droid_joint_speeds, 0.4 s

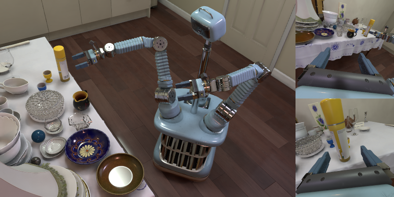R joints 10 -28 -45 102 37 6 111, 232 -748 861, 65 -74 -18, -75 -66 1, 94. L joints -15 -10 22 107 46 38 119, 365 -66 948, 35 -90 -26, -93 -36 1, 85. Torso joints 183. Camera 1410 99 1855, -70 -22 -68, -33 94 4

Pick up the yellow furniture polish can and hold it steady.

[0.01, 0.03, -0.01, -0.03, 0.02, 0.00, 0.01, 0.00, -0.01, 0.01, 0.01, -0.01, -0.01, 0.00, -0.01, 0.10, 0.000]
